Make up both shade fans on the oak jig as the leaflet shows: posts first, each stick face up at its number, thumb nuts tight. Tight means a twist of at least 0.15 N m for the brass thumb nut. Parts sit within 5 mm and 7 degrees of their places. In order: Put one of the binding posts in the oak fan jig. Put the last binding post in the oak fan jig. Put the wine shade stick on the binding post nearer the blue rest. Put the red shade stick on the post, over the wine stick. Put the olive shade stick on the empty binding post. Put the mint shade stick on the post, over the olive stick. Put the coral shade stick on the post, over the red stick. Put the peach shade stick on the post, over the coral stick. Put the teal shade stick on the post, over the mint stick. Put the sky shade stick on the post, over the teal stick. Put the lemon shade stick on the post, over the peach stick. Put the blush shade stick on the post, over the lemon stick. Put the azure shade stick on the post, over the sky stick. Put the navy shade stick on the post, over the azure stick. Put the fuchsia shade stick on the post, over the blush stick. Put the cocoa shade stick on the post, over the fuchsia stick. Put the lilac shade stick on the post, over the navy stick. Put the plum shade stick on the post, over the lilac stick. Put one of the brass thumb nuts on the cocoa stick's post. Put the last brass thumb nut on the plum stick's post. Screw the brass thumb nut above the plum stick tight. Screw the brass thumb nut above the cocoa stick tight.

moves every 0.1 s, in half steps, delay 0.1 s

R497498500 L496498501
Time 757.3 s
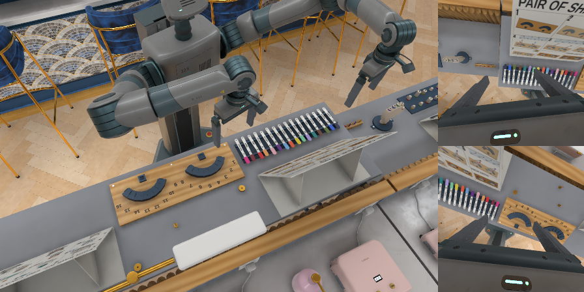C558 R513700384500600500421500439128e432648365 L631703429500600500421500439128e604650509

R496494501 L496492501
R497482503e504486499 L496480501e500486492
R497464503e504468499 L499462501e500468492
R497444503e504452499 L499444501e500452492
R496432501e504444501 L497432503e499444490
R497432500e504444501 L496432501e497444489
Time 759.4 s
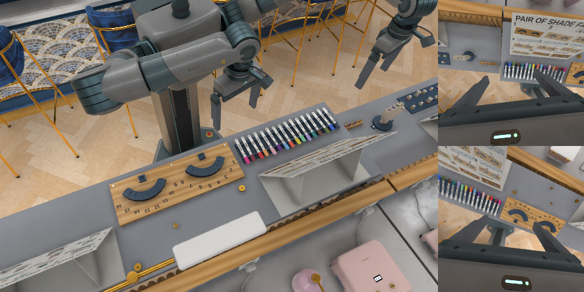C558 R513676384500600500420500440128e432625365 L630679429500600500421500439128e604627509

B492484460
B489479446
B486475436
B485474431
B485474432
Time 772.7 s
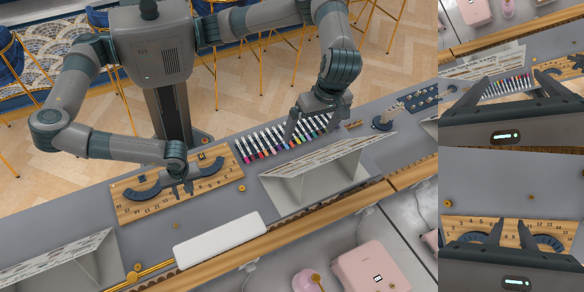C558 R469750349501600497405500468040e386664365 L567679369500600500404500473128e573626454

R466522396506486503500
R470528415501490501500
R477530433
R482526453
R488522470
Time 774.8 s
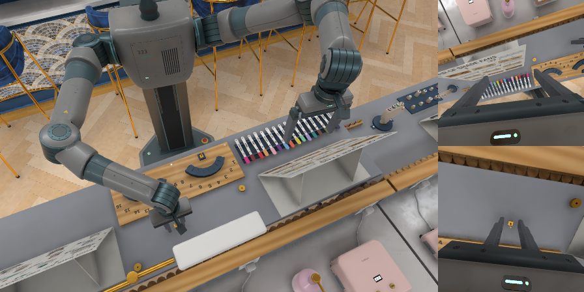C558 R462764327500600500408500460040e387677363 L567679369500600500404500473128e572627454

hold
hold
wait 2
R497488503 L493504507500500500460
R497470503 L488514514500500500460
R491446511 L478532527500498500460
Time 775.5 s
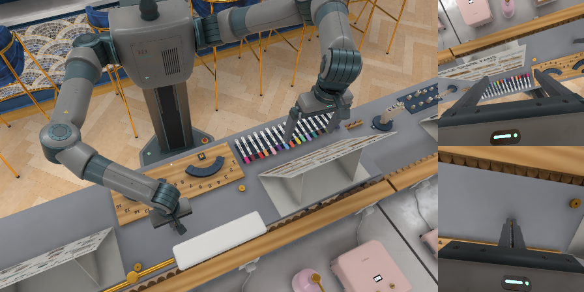C558 R462764327500600500408500460004e387677363 L567679369500600500404500473128e573627454

R481424524500498500500 L468552539500498500460
R461426549500496500500e452450505 L458572555500498500460
R437448578500494500500e421454507 L448590567500496500467e548542537
R418474602501492501500e401466510 L442600573e550548537
R409492616503490500500e394478514 L438606577500496500500e548550535
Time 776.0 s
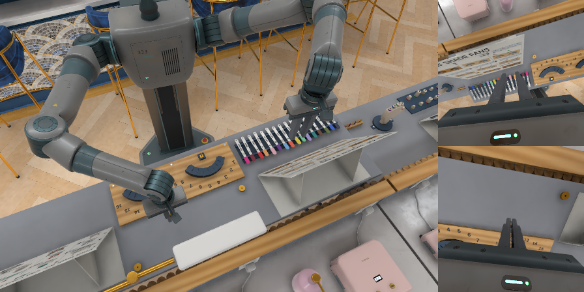C558 R458752333500600499409499459004e379668364 L561691377500600500404500472017e579630461

R406498619503490500500e395484516 L438608577500496500500e538542530
R405500620503490500500e399488520 L437610578501494501500
R408504618503490500500e406494521 L438610580500494503500e537558517
R414512609503492500500e416500520 L438610580500494503500e534562512
R425522595503494500500 L440610578
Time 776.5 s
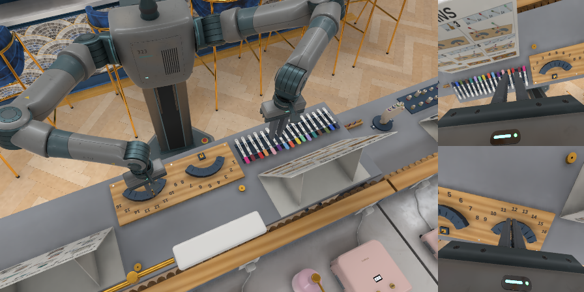C558 R441751353500600499412500453004e357664368 L550711391501600500405501469017e587639468

R440528578 L441610577501496501500
R454530559501496501500 L441612574501496501500
R468528542501498501500 L444614571501494501500
R480520528 L450614563e516566479
L460612553499496501500
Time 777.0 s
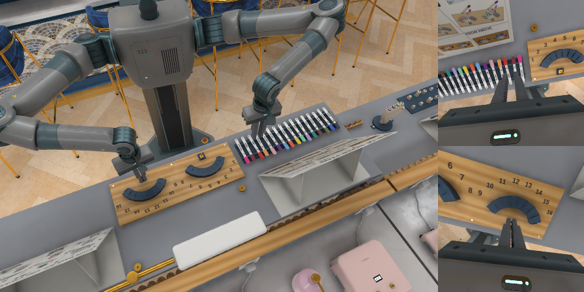C558 R428756370500600499414500450004e346666370 L538734406501600500406501466017e592650468

L468604542
L477590531
L483572522
L488552514
L493532510e500526489
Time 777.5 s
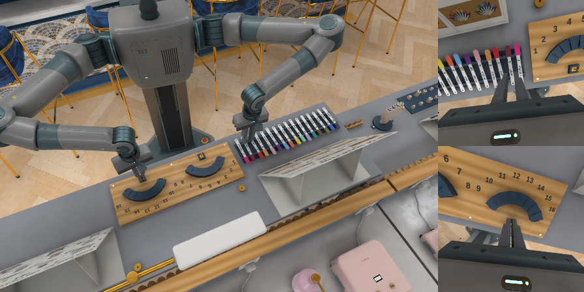C558 R426758372500600500414500450004e345667371 L531756415500600500407500464017e594661464

L496516504500500500500e502518493
hold
hold
hold
hold
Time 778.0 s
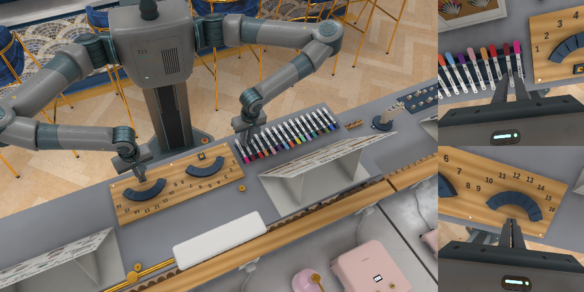C558 R426758372500600500414500450004e345667371 L530762416500600500407500464017e595665463

hold
R499500501
R500500500 L499496504
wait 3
R497500506
R496500510
R496502510
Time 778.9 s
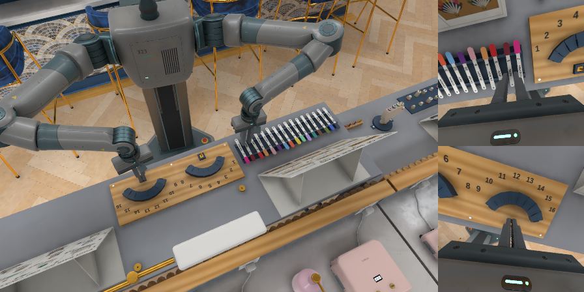C558 R427758372500600500414500450004e345667371 L530762416500600500407500464017e595665463

R496504510
R497506506
R497506503
R499506501
R499506501
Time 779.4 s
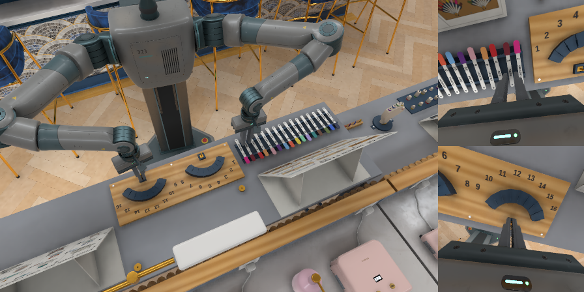C558 R426759374500600500414500450004e345668370 L530762416500600500407500464017e595665463

R499506501
R499506501
hold
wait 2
L499504501
L499510501
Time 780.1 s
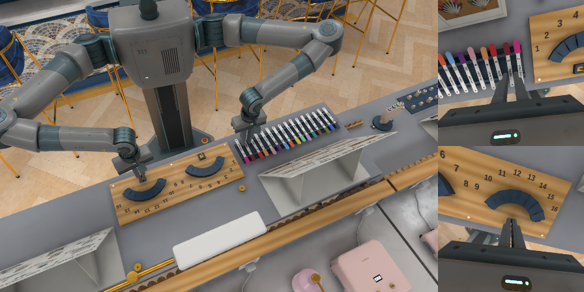C558 R426761373500600500414500450004e345669370 L530762416500600500407500464017e595665463

L499512501
L499512501
L499510501
L499508501
L499506501
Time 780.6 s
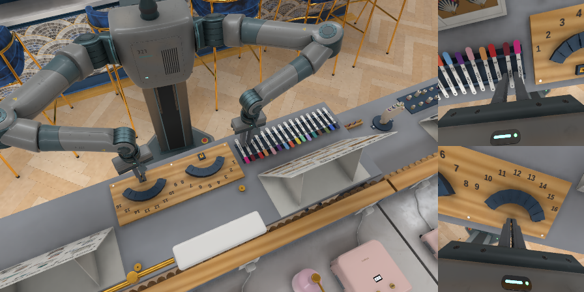C558 R426761373500600500414500450004e345669370 L530764416500600500407500464017e595666462

L499504501
L499504501500500500483
hold
hold
hold
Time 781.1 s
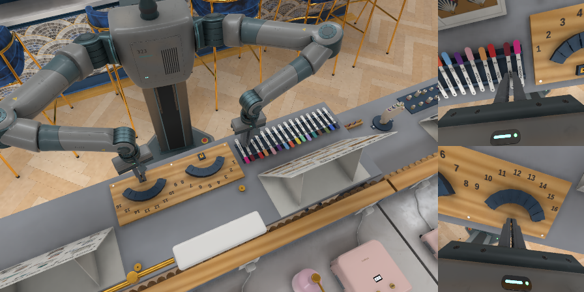C558 R426761373500600500414500450004e345669370 L530764416500600500407500464010e595666462

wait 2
R499500501500500500516 L500484503
R499498501 L499462501500498500500
R500482503 L489440497500488500500
R496462501500500500518 L476430493500474500500
R482442496 L461442485500464500500
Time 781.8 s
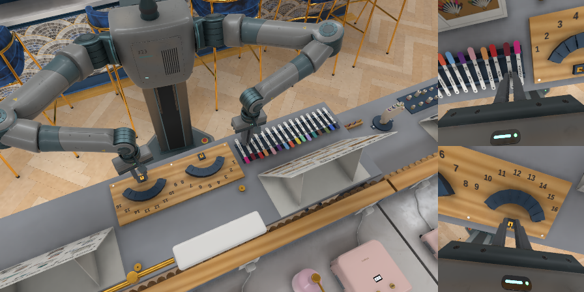C558 R426760373500600500414500450020e345669370 L530760416500600500408500462010e595664463

R461434485500502500500e457464525 L452462480500456500500e467464449
R428446472e427474537 L445482475500454500500
R397462460500504500500e403492550 L445492475500452500500
R378478452500506500500e387506559 L445496475500452500500
R369482449500508500500 L447498477500452500500
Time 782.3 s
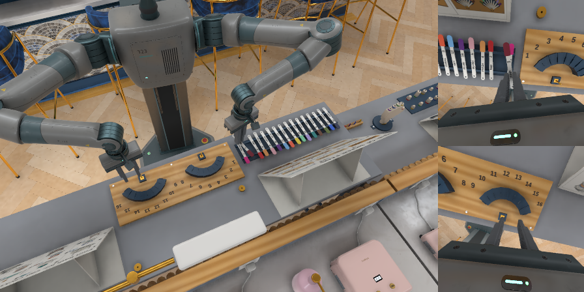C558 R417750369500600500413500451038e334663376 L521753412500600500422500437010e589657454

R369484449500508500500 L448498478499452501500
R371484447500508500500 L449498480499452501500
R369484449499508501500 L449500477499452501500
R371484447499508501500e427516563 L448500475500452500500
R369486449500508503500e437512559 L445504475500452500500
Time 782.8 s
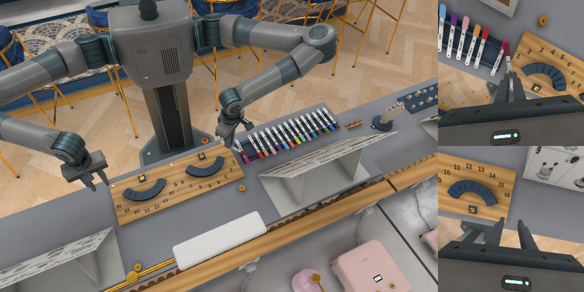C558 R391747358501600500411501455038e312667390 L510753407500600500448500414010e581655443

R372486449500506503500 L441504474500452500500
R380486455499506501500 L440508472499458501500
R392486458499504501500 L441510474499468501500
R410488465499504501500 L452510480499480501500e457500456
R427488471 L466508485
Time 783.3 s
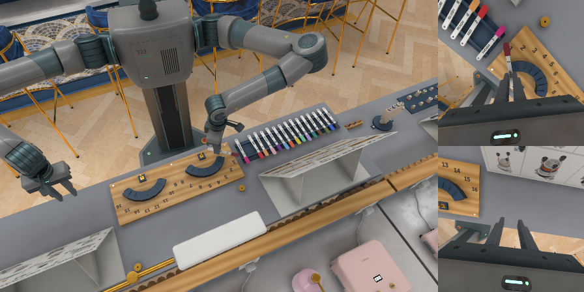C558 R365744348501600500409501459038e300671402 L498754401500600500477500403010e571654431

R447490479 L482504493
R463492485 L492502497
R479494493
hold
hold
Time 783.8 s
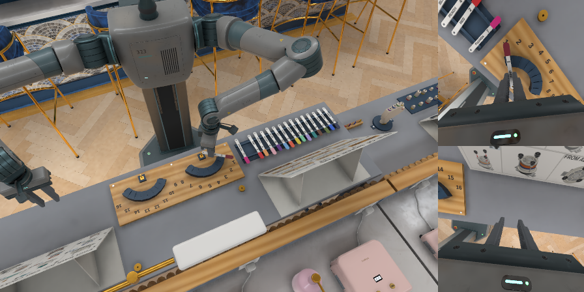C558 R354743343500600500408500460038e296672406 L494755398500600500481500402010e567654427

R500498503
hold
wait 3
R504496504 L504498504
hold
hold
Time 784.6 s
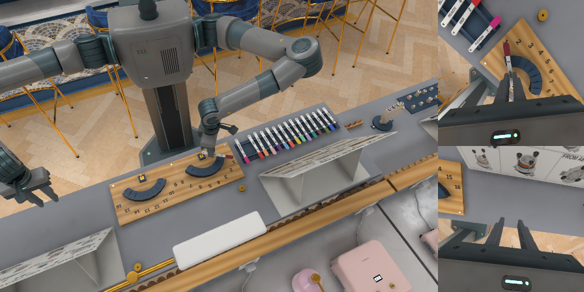C558 R353743343500600500408500460038e296672406 L494755398500600500481500402010e567654427

hold
L503500503
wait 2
L494500503500498500500
L489500506
L484500507
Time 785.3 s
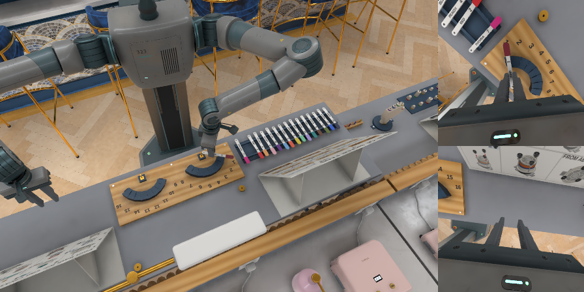C558 R354743343500600500408500460038e296672406 L494755399500600500482500402010e567654427

R501498501 L486502505
hold
L497504503
L501508501
L503510503
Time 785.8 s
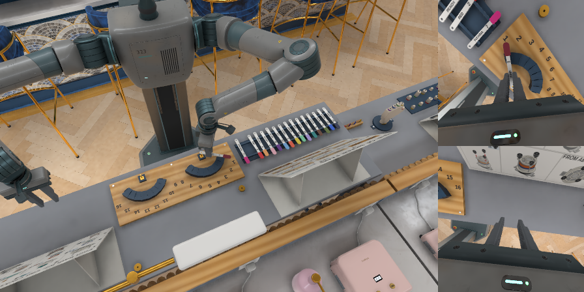C558 R354743343500600500408500460038e296672406 L491756399500600500482500402010e565655425

hold
hold
L500500503
hold
hold
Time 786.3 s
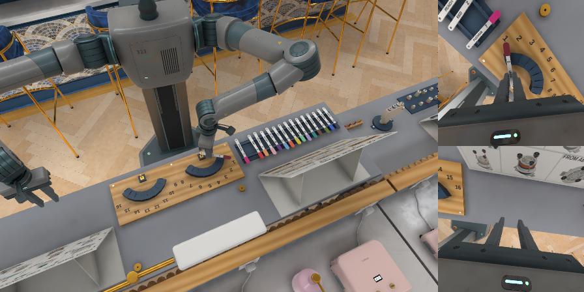C558 R354743343500600500408500460038e296672406 L492757399500600500482500402010e565656425

hold
L503508503
L503516503
L501524504
L500526503
L501524501
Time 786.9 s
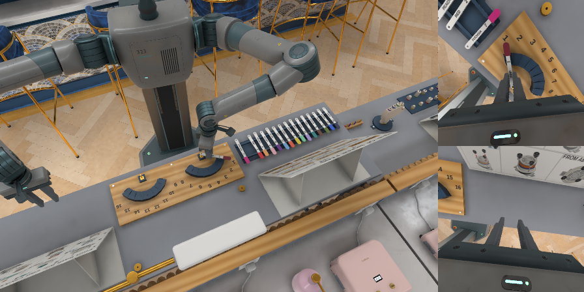C558 R354743343500600500408500460038e296672406 L492759399500600500482500402010e565657424

L501518501500500500510
L501510501500500500507
hold
hold
L501496504
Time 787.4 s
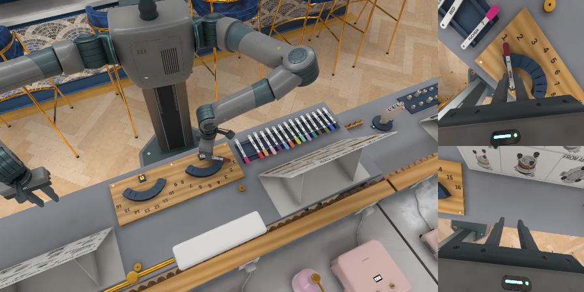C558 R354743343500600500408500460038e296672406 L492763399500600500482500402017e565660423

L501482504500502500500
L504462504500504500500
L518446510500516500500
L537438517500528500500e532464544
L556452526500538500500e547474557
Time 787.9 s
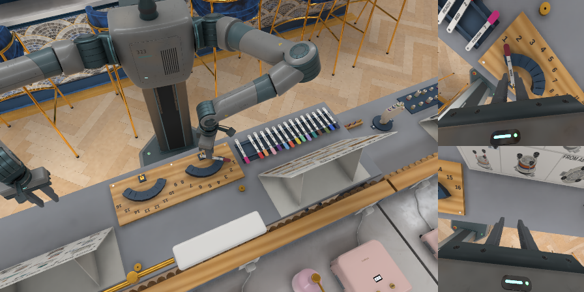C558 R354743343500600500408500460038e296672406 L493757400500600500477500403017e566657425

L569470531500544500500e556488563
L573488535500546500500
L575496534500548500500
L570498532500548500500
L569498531500548500500
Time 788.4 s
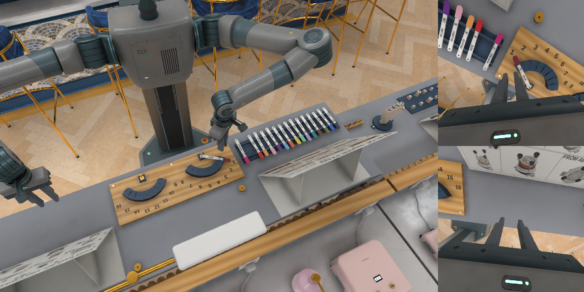C558 R354743343500600500408500460038e296672406 L506753405500600500448500414017e577654438

L567500532501548499500
L570502532501548499500
L573508532501546499500e547520569
L576512535500546500500e546520576
L577520536500546500500
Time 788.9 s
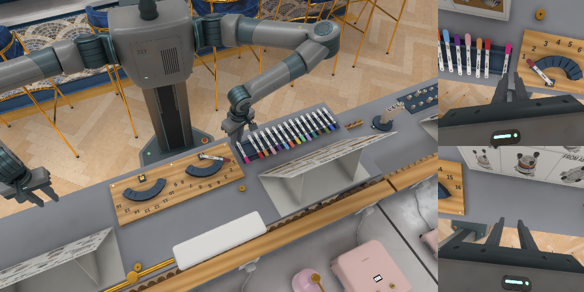C558 R354743343500600500408500460038e296672406 L519753411500600500425500434017e588658452

L579528538500544500500
L572534533500532500500
L562534529501520499500
L546530522
L531522515
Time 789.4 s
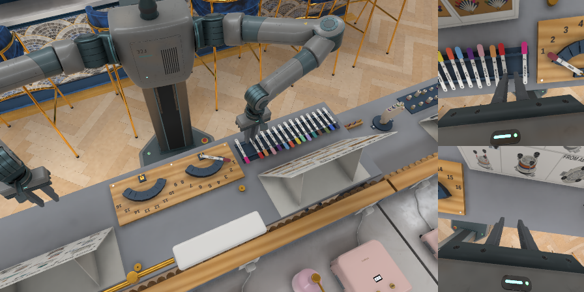C558 R354743343500600500408500460038e296672406 L535759418500600501410500457017e597665468

L517514509e511520517
L508506506
hold
hold
hold
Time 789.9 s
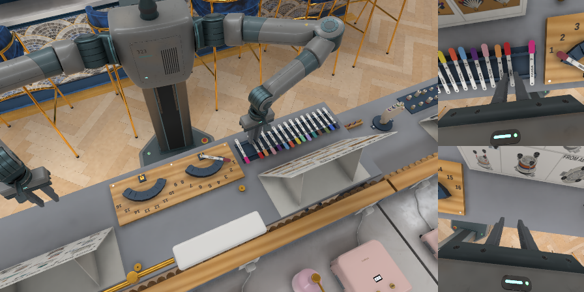C558 R354743343500600500408500460038e296672406 L538762419500600501410500457017e599668472

hold
hold
L499498501
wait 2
L499502501499502501500
L497506500
L499510501
L499510501
L499510501
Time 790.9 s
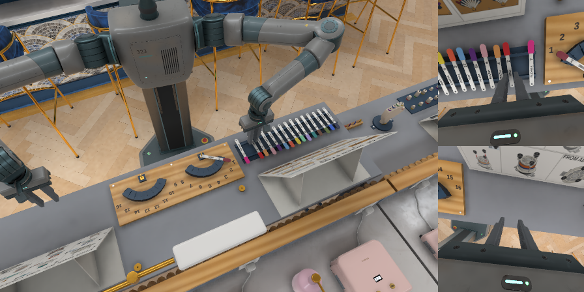C558 R354743343500600500408500460038e296672406 L537763419500600500409500458017e599669472

L500508503
L500506503
hold
hold
hold
L501500501499500499483
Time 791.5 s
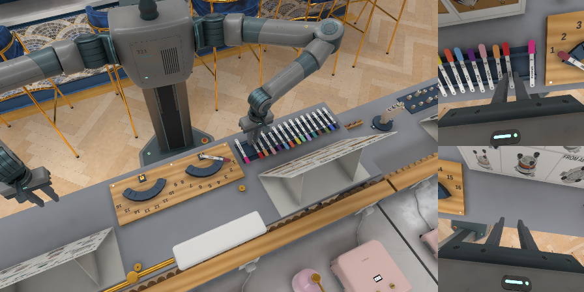C558 R354743343500600500408500460038e296672406 L537764419500600500409500458017e599670471

hold
hold
hold
L500490503
L500472503
L489448497500494500500
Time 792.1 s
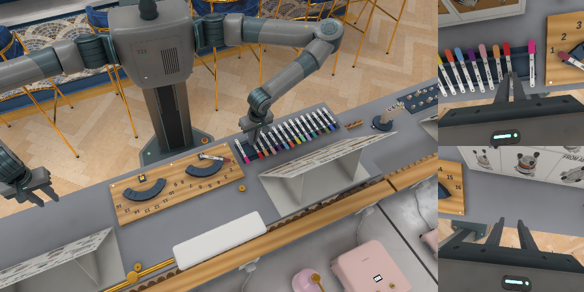C558 R354743343500600500408500460038e296672406 L537764419500600500409500458010e599670471

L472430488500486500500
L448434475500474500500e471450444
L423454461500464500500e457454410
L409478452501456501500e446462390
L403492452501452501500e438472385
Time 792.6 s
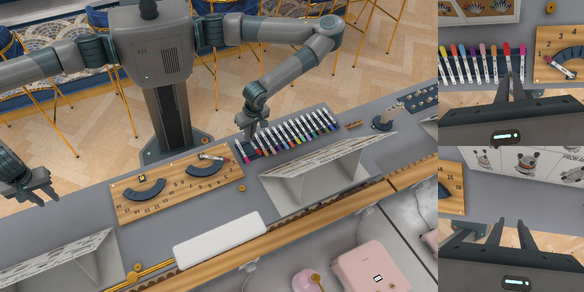C558 R354742343500600500408500460038e296672406 L531753415501600500415500448010e595662465

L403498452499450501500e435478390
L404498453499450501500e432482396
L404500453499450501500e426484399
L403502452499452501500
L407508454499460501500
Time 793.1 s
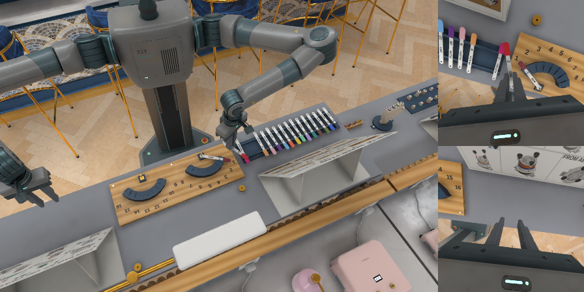C558 R354743343500600500408500460038e296672406 L511752405501600500438501422011e582657443

L416512459499470501500
L433512468499482501500
L452510480
L472506488
L486502494
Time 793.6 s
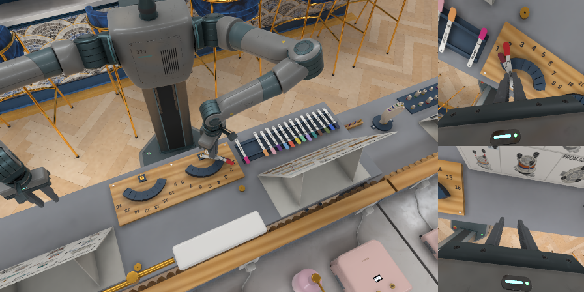C558 R354743342500600500408500460038e296672406 L495755396501600500455501411010e568657427

hold
hold
hold
hold
L496500507
L489500511
